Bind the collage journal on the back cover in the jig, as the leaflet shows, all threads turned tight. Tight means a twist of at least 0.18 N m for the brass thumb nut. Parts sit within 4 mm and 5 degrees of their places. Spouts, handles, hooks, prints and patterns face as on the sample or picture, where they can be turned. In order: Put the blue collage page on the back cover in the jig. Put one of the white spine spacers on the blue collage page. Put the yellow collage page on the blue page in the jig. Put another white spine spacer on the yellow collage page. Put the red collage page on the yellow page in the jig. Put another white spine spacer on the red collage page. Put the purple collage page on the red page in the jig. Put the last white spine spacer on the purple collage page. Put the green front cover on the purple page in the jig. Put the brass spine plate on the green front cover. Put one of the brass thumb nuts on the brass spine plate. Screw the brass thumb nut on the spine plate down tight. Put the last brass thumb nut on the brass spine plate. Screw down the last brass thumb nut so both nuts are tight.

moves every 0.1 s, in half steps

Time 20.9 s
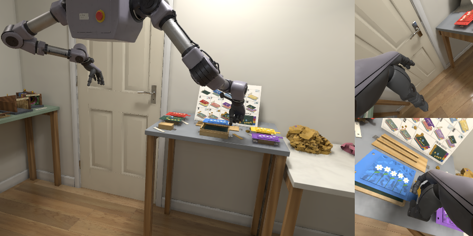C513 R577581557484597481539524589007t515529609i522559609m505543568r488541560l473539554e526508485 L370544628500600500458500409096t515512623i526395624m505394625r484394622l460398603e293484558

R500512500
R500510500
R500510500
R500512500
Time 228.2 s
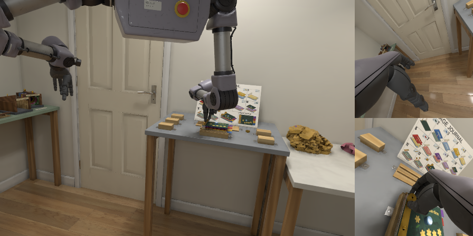C513 R547579583500600500541500591016t515531624i522563624m505561624r488543556l472540551e547531479 L381544505500600500526500403096t515512623i526395624m505394625r484394622l460398603e366484402

R501498503500512500500
R501500503498512499500
R502500504498512499500
R499500504500514500500
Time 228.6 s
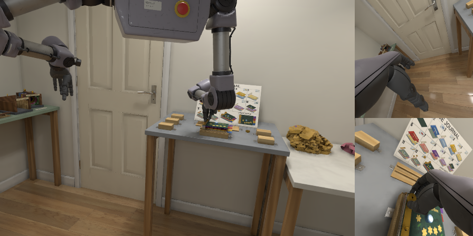C513 R547579583500600500549500587016t515531624i522563624m505561624r488543556l472540551e545531480 L380544505500600500526500403096t515512623i526395624m505394625r484394622l460398603e366484402

R501500503500514500500
R501500503500512500500
R502500504500512500500
R502500504498512499500
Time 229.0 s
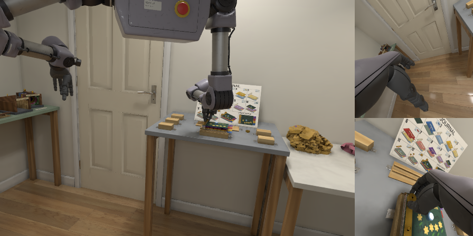C513 R547579583500600500556500583016t515531624i522563624m505561624r488543556l472540551e543532481 L381544505500600500526500403096t515512623i526395624m505394625r484394622l460398603e366484402

R500500500500496500500
hold
R502500501
hold
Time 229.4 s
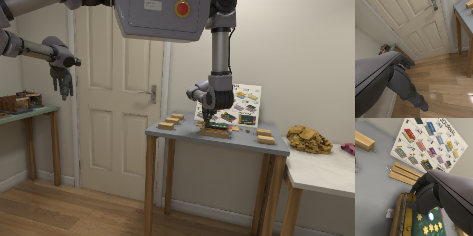C513 R547579582500600501554500584016t515531624i522564624m505561624r488543556l472540551e543532480 L381544505500600500526500403096t515512623i526395624m505394625r484394622l460398603e366484402

hold
R501498503500510500500
R501498503500518500500
R501500503500518500500
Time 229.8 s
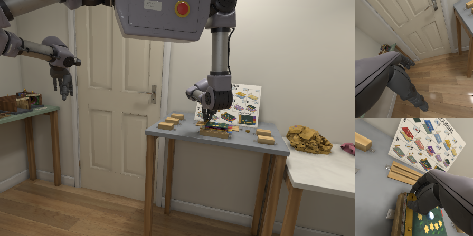C513 R547579582500600501559500581016t515531624i522564624m505562624r488543556l472540551e542532481 L381544505500600500526500403096t515512623i526395624m505394625r484394622l460398603e366484402

R501500503500516500500
hold
hold
hold
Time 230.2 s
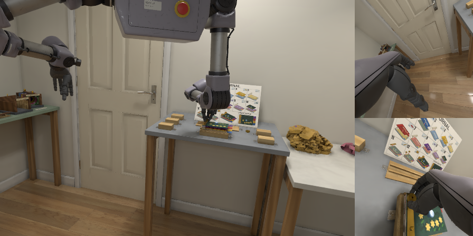C513 R547579582500600501564500577016t514531624i522564624m505562624r488543556l472540551e541532482 L381544505500600500526500403096t515512623i526395624m505394625r484394622l460398603e366484402

R502500501500500500500
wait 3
Rt505518494i499492497m500493497
Rt501503500i500499500m500499500
Rt500499500i500501500m500501500
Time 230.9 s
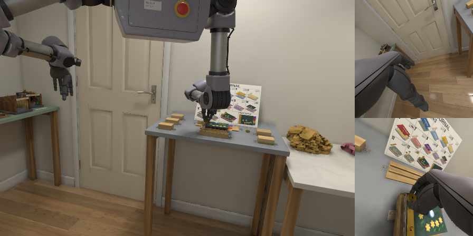C513 R547579583500600501563499578018t514530624i522564624m505562624r488543556l472540551e541532481 L381544505500600500526500403096t515512623i526395624m505394625r484394622l460398603e366484402

hold
R500500500t501500499i500501500m500501500
Ri500501500m500501500
Rt501497500i500504500m500504500
Rt501492500i501508500m500508500r500498504l500498503
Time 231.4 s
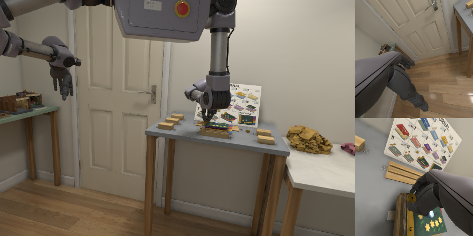C513 R547579583500600501563499577023t514528624i522566625m505564625r488543556l472540551e541532481 L381544505500600500526500403096t515512623i526395624m505394625r484394622l460398603e366484402

Rt501491501r500499505l501498505
Rt501495501i500504501m500505501r500500506l501498506
Rr500499506l500499505
Rt500501500
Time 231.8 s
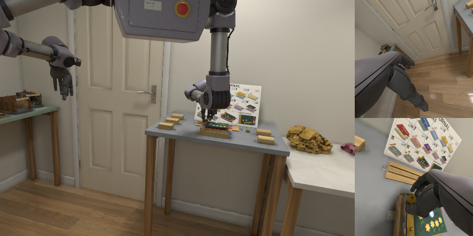C513 R547579583500600501564499577037t515520625i523573625m505572625r488541562l473538557e541532482 L381544505500600500526500403096t515512623i526395624m505394625r484394622l460398603e366484402

Rm500501500r500499503l500500502
hold
Rr500500501
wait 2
R502486501500502500500t500499500i500501500m500501500
R508474503
